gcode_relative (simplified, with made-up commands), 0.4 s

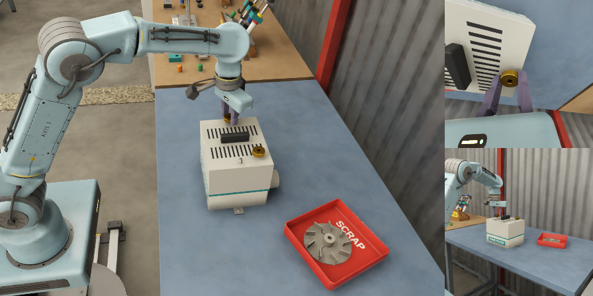R 573 129 167, 0 0 -100, -44 90 0, 28. Base. Camera 437 -581 715, 13 72 -68, 99 -15 3

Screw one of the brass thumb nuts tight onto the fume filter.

G91 G1 X10.9 Y0.0 Z-0.2 A-0.1 B-0.2 C-46.8 S0.3
